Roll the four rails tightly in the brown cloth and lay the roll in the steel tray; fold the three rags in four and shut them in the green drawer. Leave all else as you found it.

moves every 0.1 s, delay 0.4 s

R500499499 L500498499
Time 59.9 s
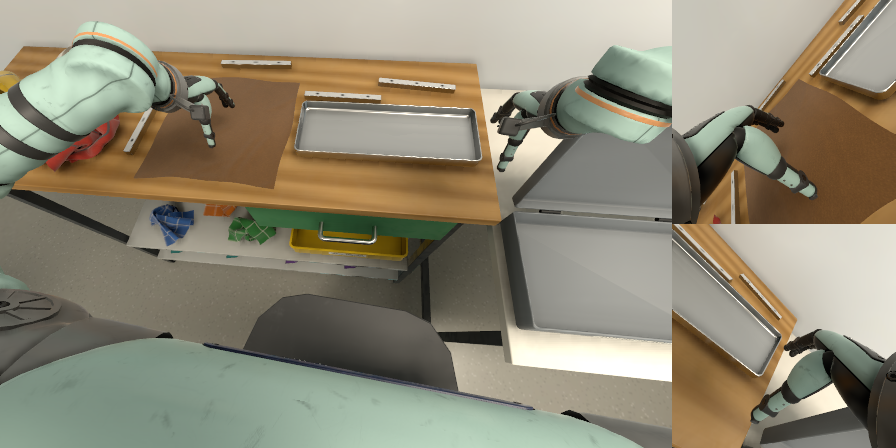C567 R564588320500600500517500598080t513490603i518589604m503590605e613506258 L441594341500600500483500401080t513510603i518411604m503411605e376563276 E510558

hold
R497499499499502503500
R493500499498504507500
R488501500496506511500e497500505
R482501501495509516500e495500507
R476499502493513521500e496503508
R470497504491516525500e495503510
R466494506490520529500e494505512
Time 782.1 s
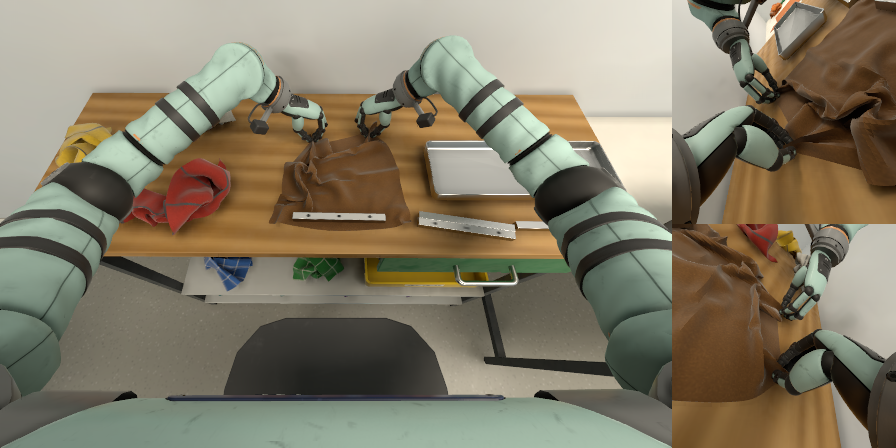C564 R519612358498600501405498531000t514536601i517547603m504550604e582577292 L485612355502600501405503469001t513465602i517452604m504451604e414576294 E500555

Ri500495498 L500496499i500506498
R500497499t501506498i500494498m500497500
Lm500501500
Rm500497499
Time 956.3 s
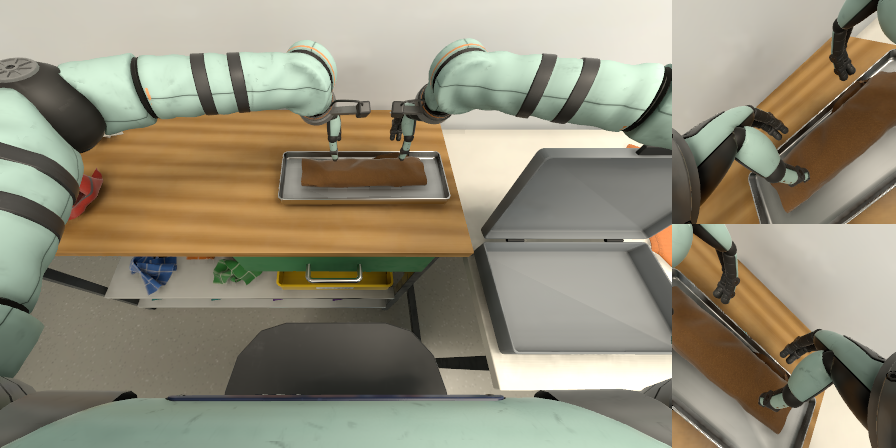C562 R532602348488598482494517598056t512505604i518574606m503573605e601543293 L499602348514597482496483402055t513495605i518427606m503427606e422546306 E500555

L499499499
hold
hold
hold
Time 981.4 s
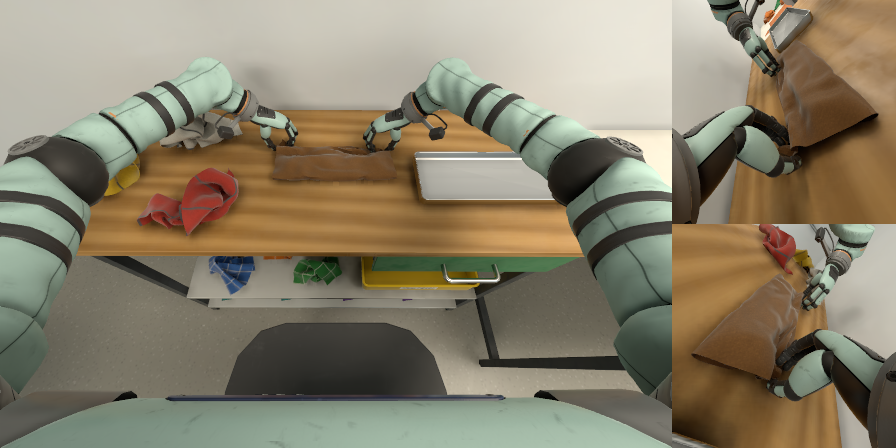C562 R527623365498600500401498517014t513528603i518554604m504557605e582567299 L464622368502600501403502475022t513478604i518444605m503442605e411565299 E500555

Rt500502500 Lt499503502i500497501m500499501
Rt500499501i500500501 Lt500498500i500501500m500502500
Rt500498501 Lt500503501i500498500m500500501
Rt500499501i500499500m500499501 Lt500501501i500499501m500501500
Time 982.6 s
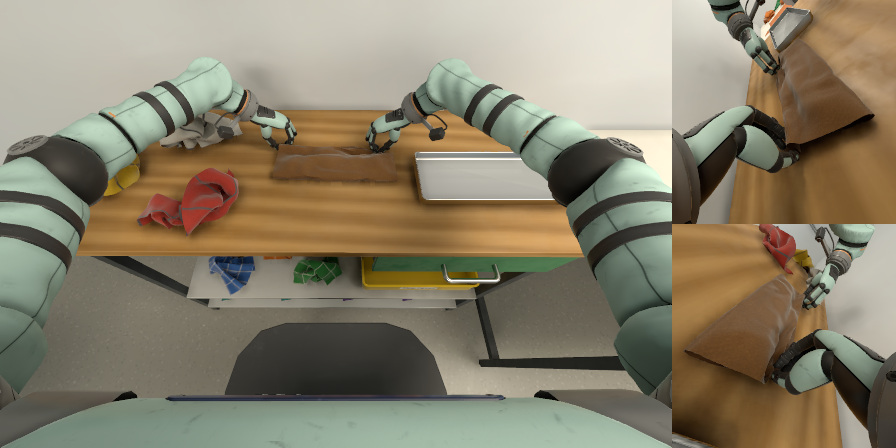C562 R527623365498600500401497517000t513535602i518547604m504548604e582567299 L464622368502600501403502475012t513471604i518448605m503446605e411565299 E500555

Rt501507498 Lt500495500i500506500m500505500
Lt500495500i500506500m500505500
Lt500496500i500506500m500506500
Lt500495500i500506499m500506500
Rt501507497 Lt500495500i500507498m500506500
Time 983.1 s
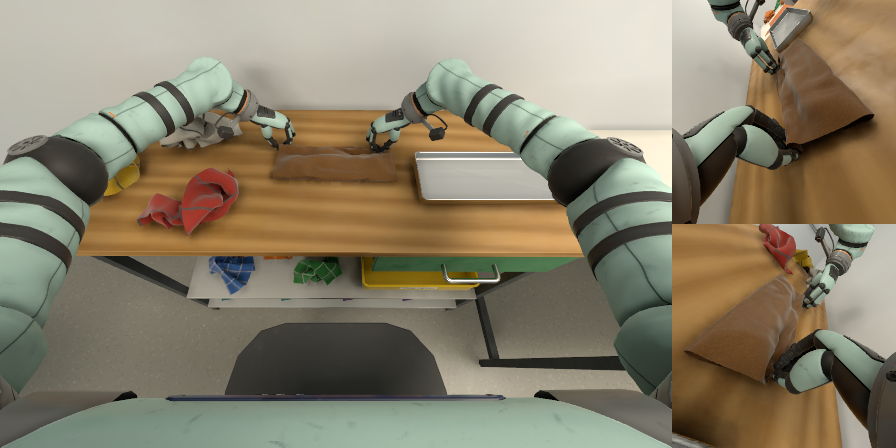C562 R527623365498600500401497517000t513536602i517547604m504546603e582567299 L464622368502600501403502475005t513469605i518450606m503451605e411565299 E500555

Rm500499500 Lt500495499i500504499m500501499
Lt501491497i499507497m500503498
Lt501484494i498511495m501506497
Lt502482493i498513494m501507497
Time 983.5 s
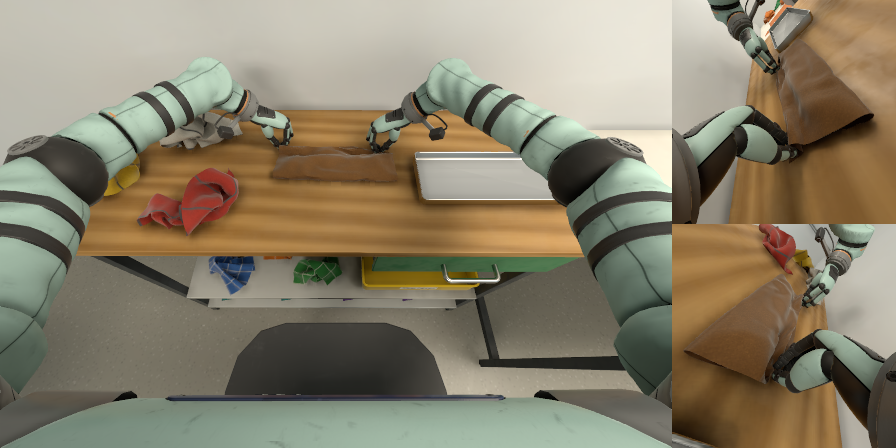C562 R527623365498600500401497517000t513536603i518547604m504545603e582567299 L464622368502600501403502475000t513465605i518456606m503458606e411565299 E500555

hold
hold
Lt502483494i498512495
R500496498 L500496499e502496502
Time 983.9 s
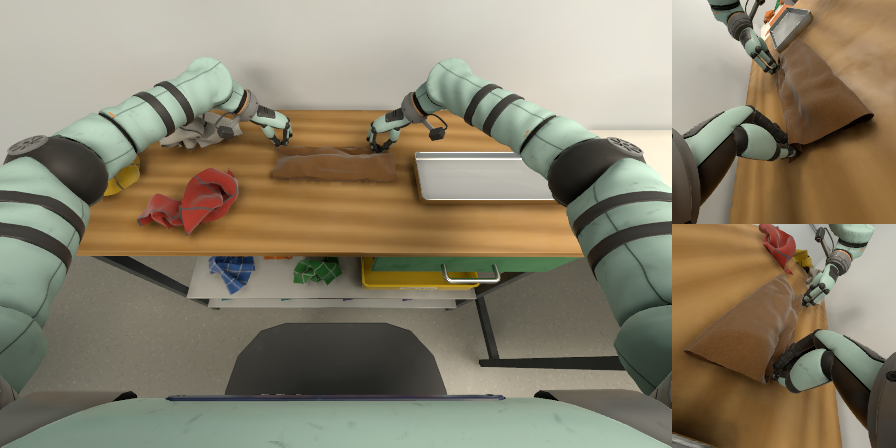C562 R527623365498600500401497517000t513536602i518547604m504544603e582567299 L464622368502600501403502475000t512463605i517458605m504461605e411565299 E500555

R500493498e499495502 L500494499
R500491499e498494502 L500492498
R500491499e498496502 L500492498
R500492498e498497502 L500493498
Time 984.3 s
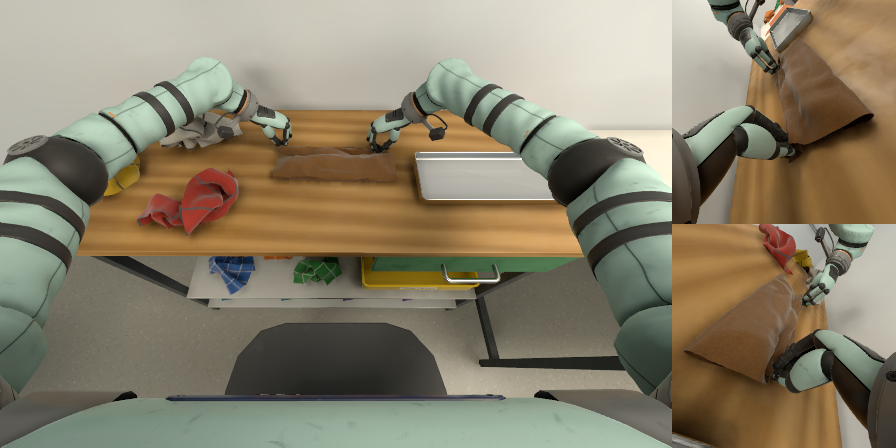C562 R527622365498600500401498517000t513536602i518547604m504544603e582567299 L465622368502600501403502475000t512462605i519458606m504461605e411564299 E500555

R500492499 L500493499
R500494499 L500494499
hold
hold
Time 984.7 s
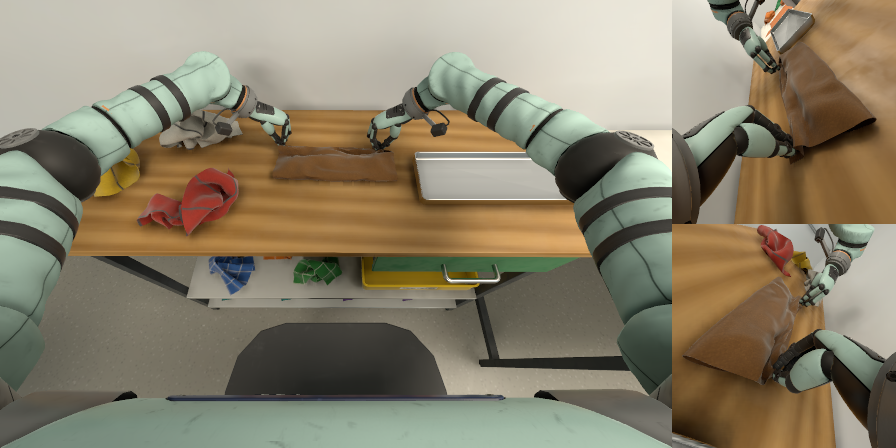C562 R527620365498600500401498517000t513536602i518547604m504544603e583564299 L464620368502600501403502475000t512462605i519458605m504461605e410563299 E500555

hold
R500494498 L501495497
R500491497 L501491496
R500490496 L500489495
R500490496 L500489495
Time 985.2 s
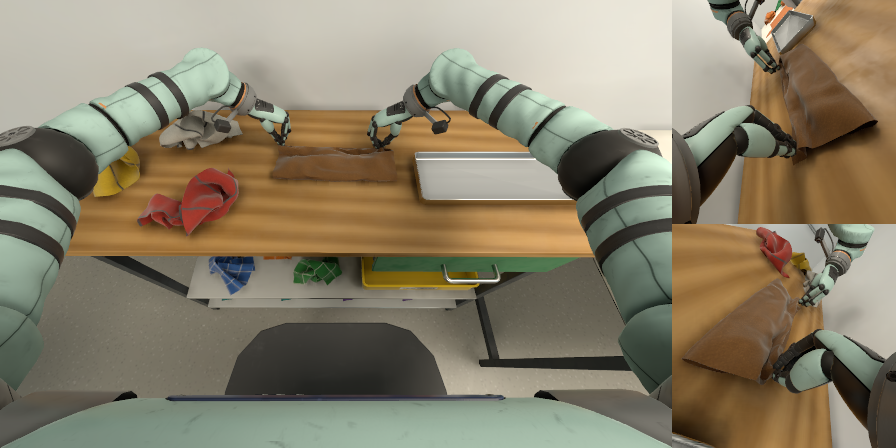C562 R527619365498600500401498517000t513536602i518547604m504544603e583564299 L464618368502600501403502475000t512462605i519458605m504461605e410562299 E500555

R500490497 L501490496
R501491497 L501491496
R500494497 L500494497t500499500i499500500m499498500
R500497498 Lt500502499m499497500
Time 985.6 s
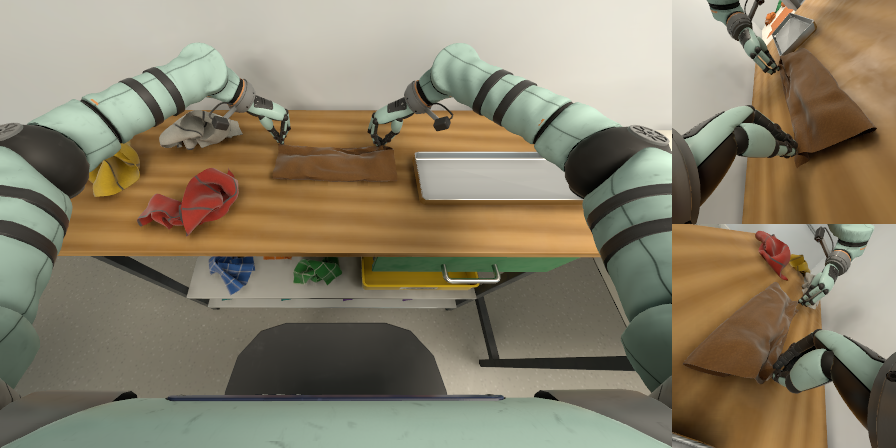C562 R526615364498600501401498517000t513536602i518547604m504544603e585562299 L465615367502600501403502475000t512462605i519458605m504461605e408560299 E500555

R500498499
Li500501500
Lt500498499i500502499m500501500
Lt500495499i500503499
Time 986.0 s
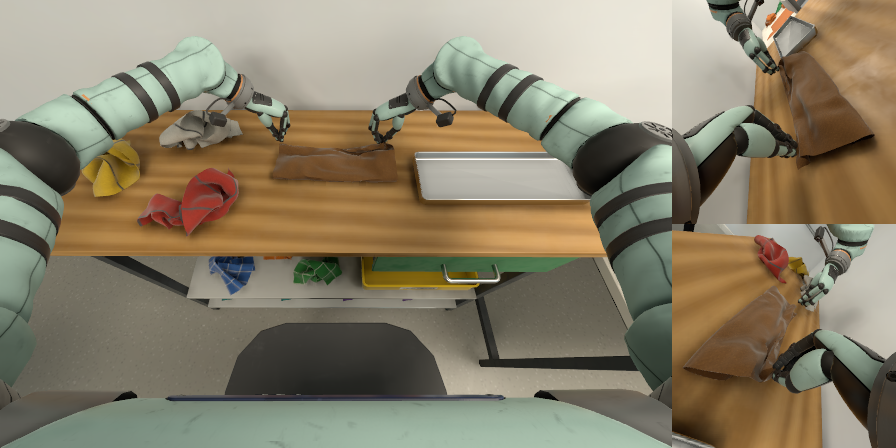C562 R527613364498600501401498517000t513536602i518547604m504544603e586561299 L465613366502600501403502475000t512464605i519457606m504459605e407559299 E500555

hold
Lt501497499i499500500
Lt501498499i500499500
hold
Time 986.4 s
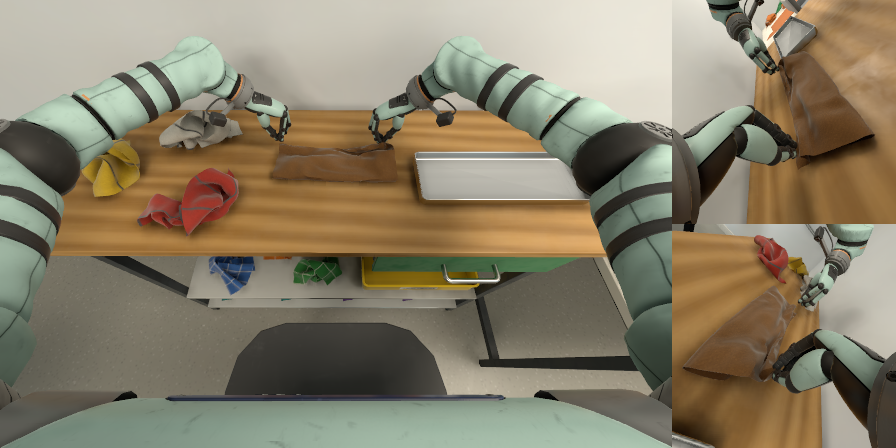C562 R527613364498600500401498517000t513536602i518547604m504544603e586561299 L465613366502600501403502475000t512465605i518458605m503458605e407559299 E500555

Lt500497499i500501500
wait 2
Lt501496499
Li500502499
hold
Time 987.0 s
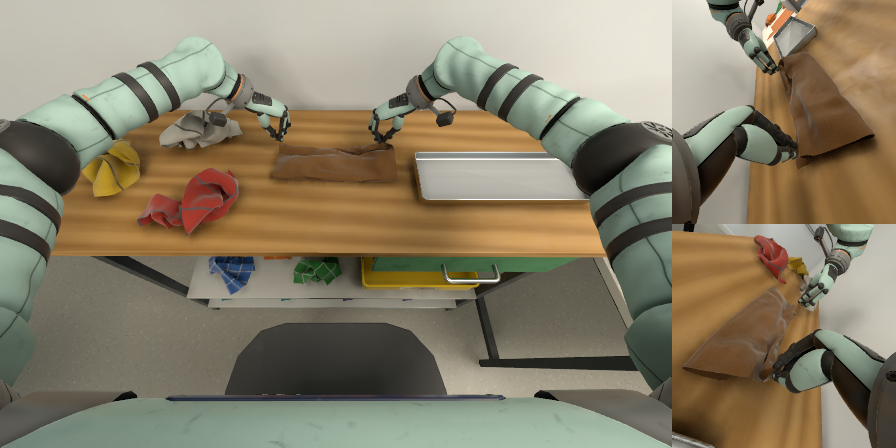C562 R527613364498600500401498517000t513536602i518547604m504544603e586561299 L465613366502600501403502475000t512466605i518458605m503459605e407559299 E500555

Lt501496499
Li499503499m500501499
Lt501495498
Lt501495499
Lt501496499
Li500503499
Lt501497499
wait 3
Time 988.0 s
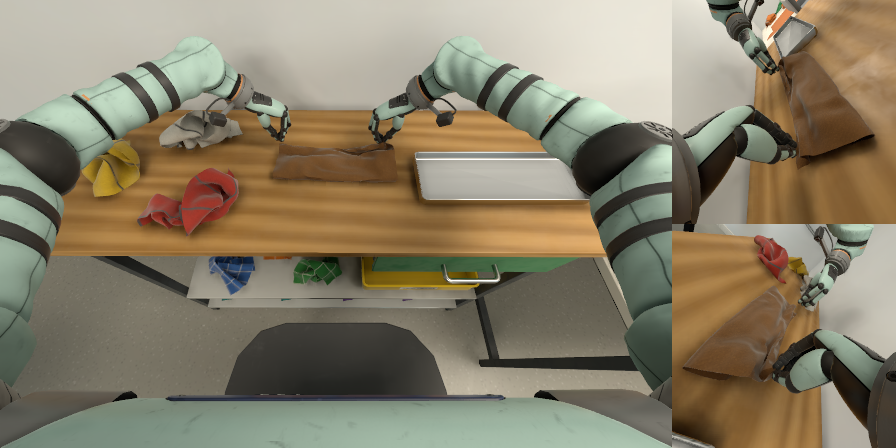C562 R527613364498600500401498517000t513536602i518547604m504544603e586561299 L465613366502600501403502475000t512464605i519457606m503459605e407559299 E500555

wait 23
L501500501500501500500i500502500
L501502503500502500500t500499499i500501500m500499500
L501503503500502500500t500506499i501494500m500493500
L501503503500502500500t500502499i500496500m500498500
L501502504501502500500t501506500i500494499m500493500
L501502504501502500500t501502500i499496499m500498500
L501503503500502500500t501507501i499489500m500493500
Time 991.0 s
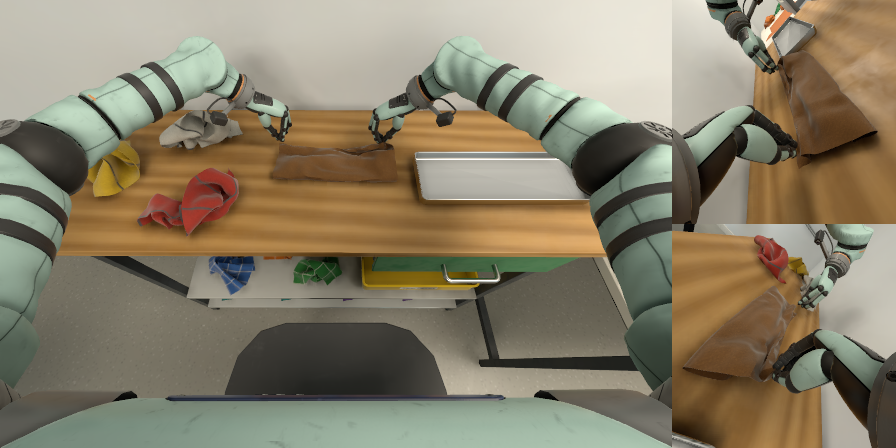C562 R527613364498600500401498517000t513536602i518547604m504544603e586561299 L465614367502600500403502477000t512465604i519458606m503458605e409560299 E500555

L501503503500502500500t500511500i499487500m500489500
L500505501t500512500i500488500m500488500
L500507499
L500508498
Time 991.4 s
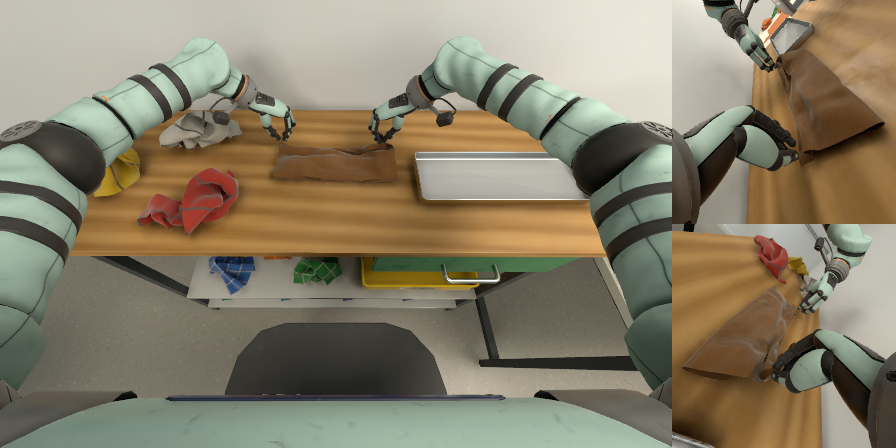C562 R527613364498600500401498517000t513536602i518547604m504544603e586561299 L466616370503600500402503480006t513470604i518451605m503451605e414561301 E500555

L500508497
L500508497
L500507498
L500503498
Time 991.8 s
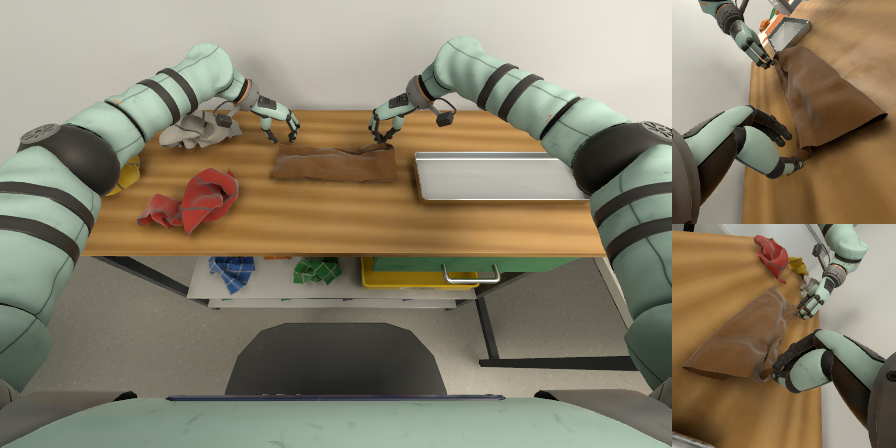C562 R527613364498600500401498517000t513536602i518547604m504544603e586561299 L466620370502600500402502481029t513481604i518440605m503440605e416563301 E500555

L500500498
hold
Lt500500501
Lt500498501i500503500m500502500
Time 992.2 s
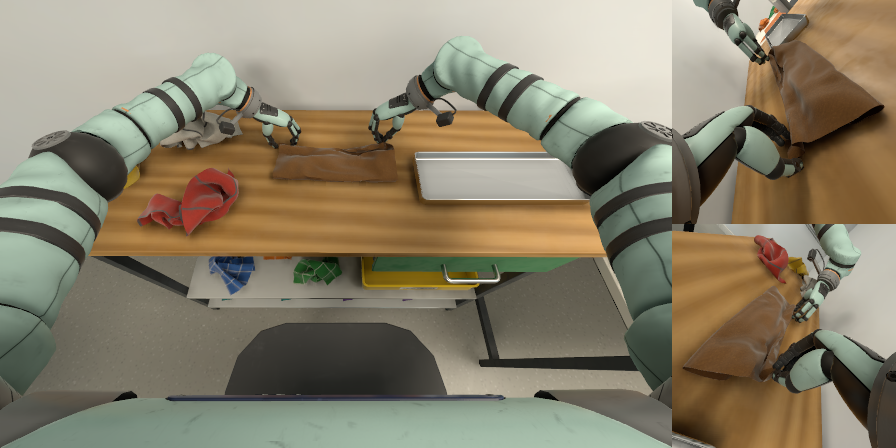C562 R527613364498600500401498517000t513536602i518547604m504544603e586561299 L466623370502600500402503481030t513482604i518440605m503440605e417565301 E500555

Lt500498500i500502500m500501500
Lt501493499i499505499m500503500
Lt501487497i499508498m501504499
Lt501489498i500506499
Lt501489497i500505499m500504499
Lt501492498i500504499m500504499
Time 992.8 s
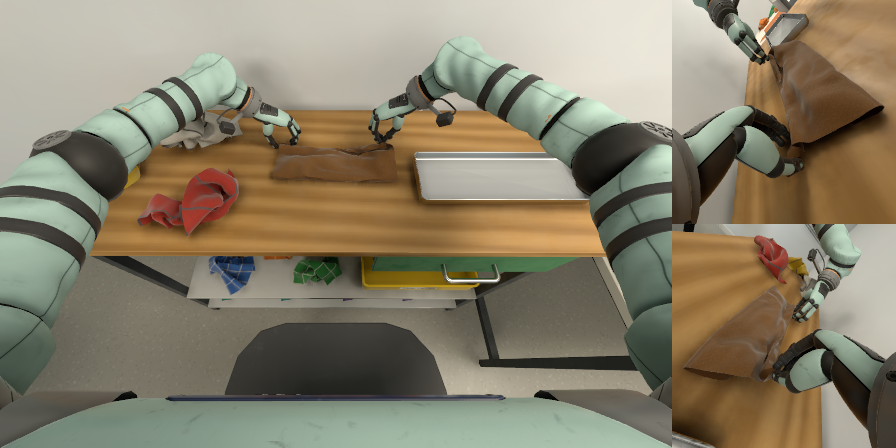C561 R527613364498600501401498517000t513536602i518547604m504544603e586561299 L466623370502600500402502481028t512481605i518442605m503441605e417565301 E500555

Li500504499
Lt500496499i500504499m500503500
hold
Lt500497500i500503500m500502500
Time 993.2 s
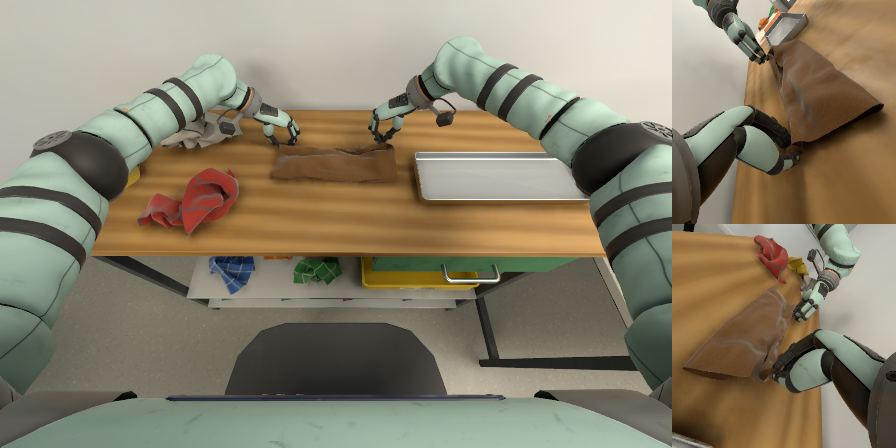C562 R527613364498600500401498517000t513536602i518547604m504544603e586561299 L466623370502600500402502481012t514471602i518448604m504445604e417565301 E500555

Lm500502500
Lt500497500i500503500m500502500
L500497498t500496499i500504499m500503500
L500495498t500495499
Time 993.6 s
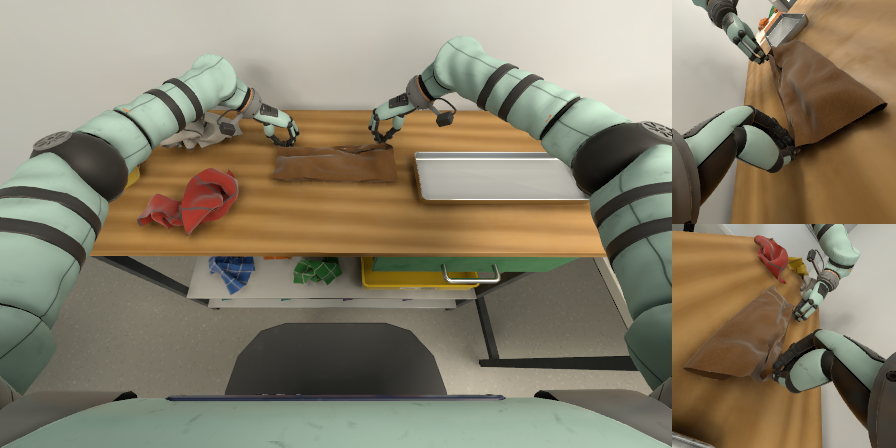C562 R527613364498600500401498517000t513536602i518547604m504544603e586561299 L466623370502600500402502481002t514465601i517453603m504449604e417565301 E500555

L500493498i500505499m500502500
L500492498t500495498
L500492498t500494498i499506498m500502500
L500492498i499507498m500502500
L500490498
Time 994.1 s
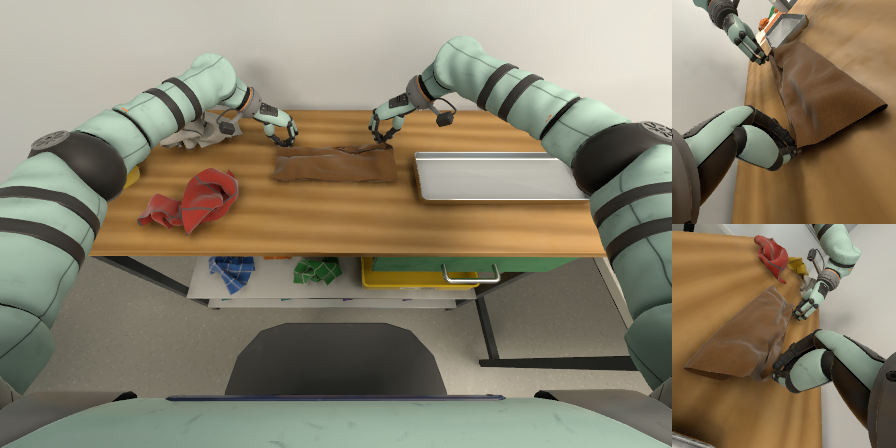C562 R527613364498600500401498517000t513536602i518547604m504544603e586561299 L466622370502600500402502481000t514464602i518453604m504452604e416565301 E500555

L500488496t501493498m500502500
L500486494m500502499
L500486494t501492497i500507497
L500489495i500508497m500502499
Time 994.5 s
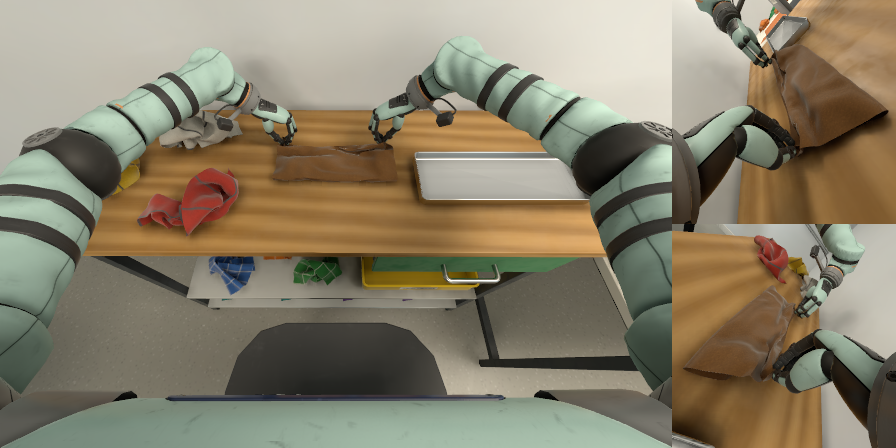C562 R527613364498600500401498517000t513536602i518547604m504544603e586561299 L466620370502600500402502481000t513464602i518453604m504453604e415564301 E500555

hold
L500497498i499508497
hold
hold
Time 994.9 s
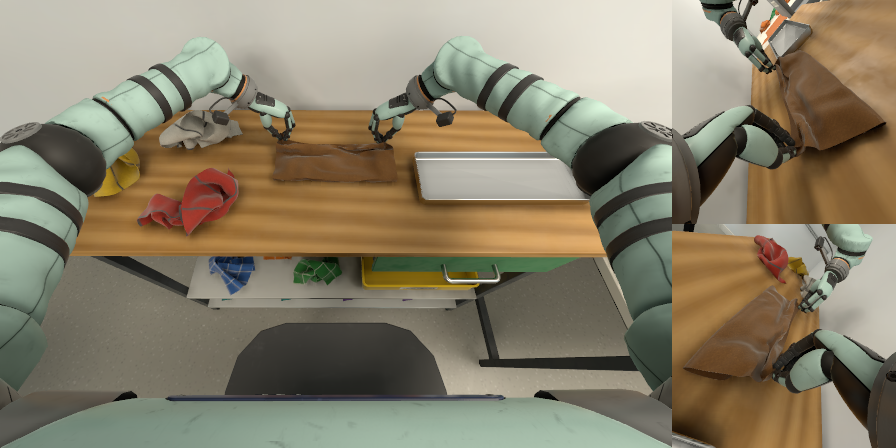C562 R527613364498600500401498517000t513536602i518547604m504544603e586561299 L466615368502600501402502481000t513464603i518453605m504455604e412561300 E500555

hold
R500492497501500500500 L500492494501501500500e496495500
R500486496 L500486490e490491498
R500484496502500500500 L500484489501500500500
R500484496 L500483489502500500500
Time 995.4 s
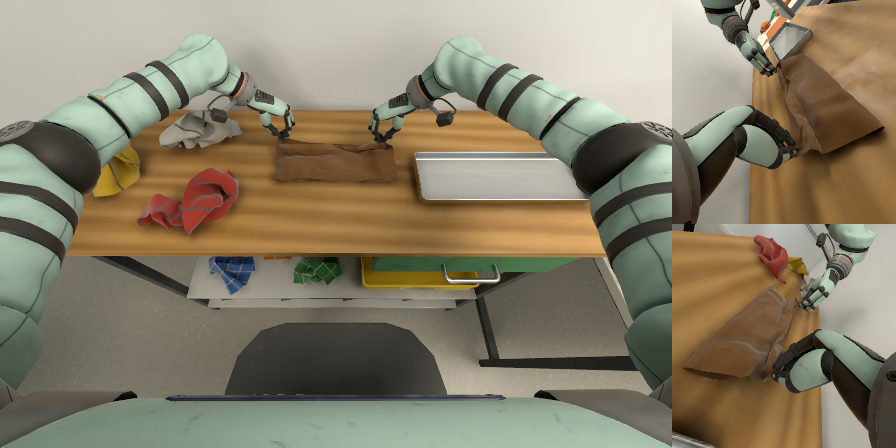C562 R527613364498600500401498517000t513536602i518547604m504544603e586561299 L466613368502600500402502481000t513464603i518453605m504456603e411561300 E500555

R501484496501499500500 L500484489
R500485495501499500500 L500484489501500499500
R500486490502500501500 L501485486502500499500
R501486484503500501500 L501486483502500500500
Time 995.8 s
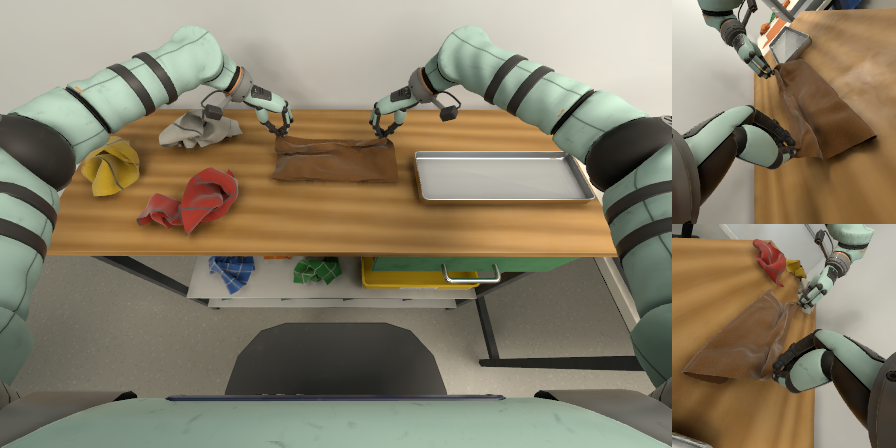C562 R527607363498600503401497517000t513536602i518547604m504544603e589558298 L466607364502600503402503482000t513464603i518453605m504456603e405556298 E500555

R501486480503500500500 L500486481503500500500
R500486480503500500500 L500486481503500500500
R500487481503500500500e513490493 L501487481502500500500
R500488482502500500500 L501487481502500500500
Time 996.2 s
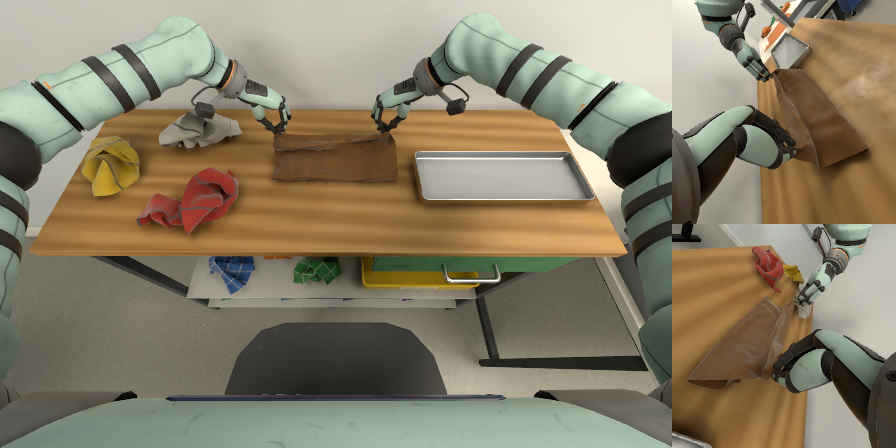C562 R527601359497600506401496516000t513536602i518547604m504544603e594555296 L466601358502600506402504482000t513464603i518453605m504456603e399553295 E500555

R500491480502500500500 L500491479503501500500
R501495477503500500500 L500496477503501500500
R501498476503500501500 L501498476502500500500
R500498476502499501500 L501498476502500500500e489494490
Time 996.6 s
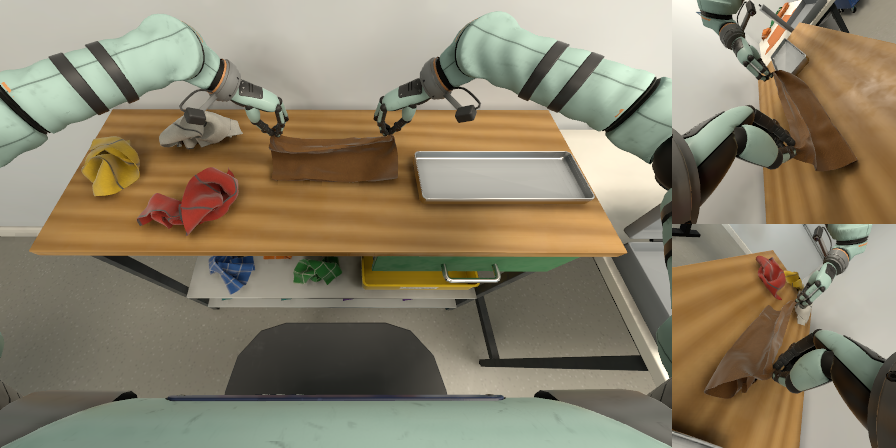C562 R527596352498599511401496516000t513536602i518547604m504544603e600552293 L466596352502599510402504482000t513464603i518453605m504456603e394550292 E500555

R500498476502499500500 L500498476503500500500e490493490
R501499476502500500500 L500499477503500500500
R500503477502500500500 L500503477
R500507478502500500500 L501507478501501500500
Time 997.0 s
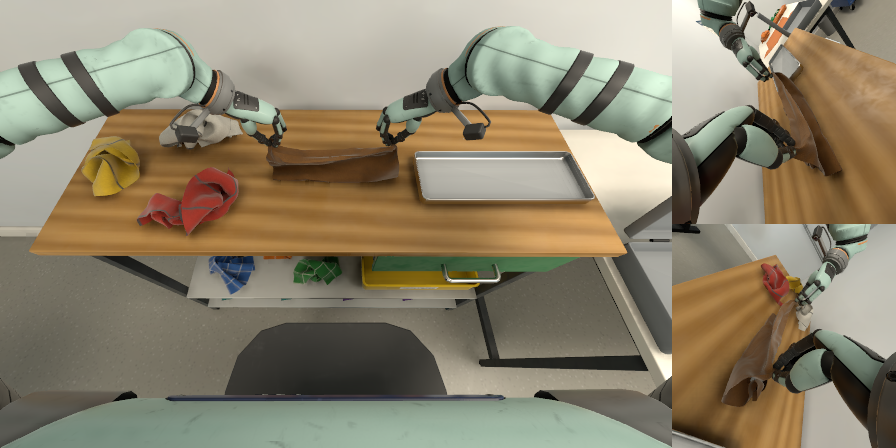C562 R527595343497599515401495516000t513536602i518547604m504544603e606549288 L466595342502599515402505482000t513464603i518453605m504456603e387547287 E500555

R500509479 L501509479
R500510479501500500500 L501510479501500500500
R501510479 L500509479
R500508480501499500500 L500508480501500500500
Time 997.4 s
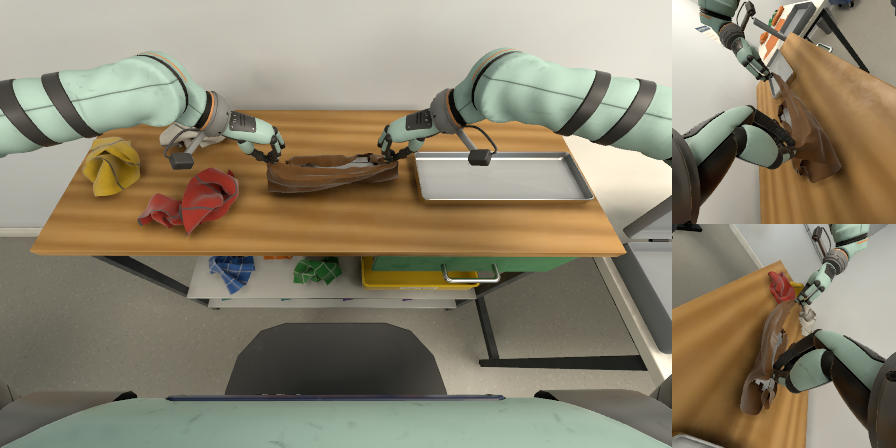C561 R527596333497598519401494516000t513536602i518547604m504544603e611548284 L466596333502598519402505482000t513464603i518453605m504456603e383545282 E500555

R500504487 L500505487
L500501495
R500499499
hold
